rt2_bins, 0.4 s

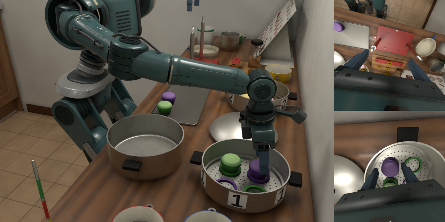R 630 -347 55, 16 3 -99, 19 -98 0, 62. L 282 281 298, 0 0 -100, 0 100 0, 110. Base. Camera 601 -1021 552, -27 83 -49, 95 32 0

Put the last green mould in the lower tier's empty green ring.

0 93 152 161 126 141 146 110 128 128 128 128 128 128 0 128 128 128
